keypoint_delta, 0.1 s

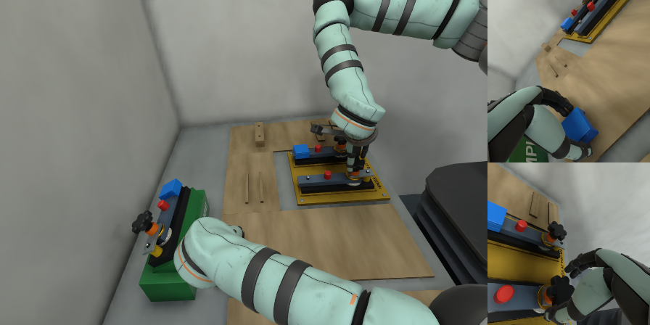R 232 418 515, 1 100 -1, 61 0 79, 57, tips 13 4 105, 19 74 105, 6 74 105. L -68 478 303, -1 100 0, -4 0 -100, 53, tips 13 -6 105, 20 -72 105, 5 -72 105. Base. Camera 501, -7 60 79, 99 11 0

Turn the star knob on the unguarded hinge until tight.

R500499500529500490466501510t500500500i500501500m500500500 L500500500500500495500500504t499500499i500500500m500500500 B500500500
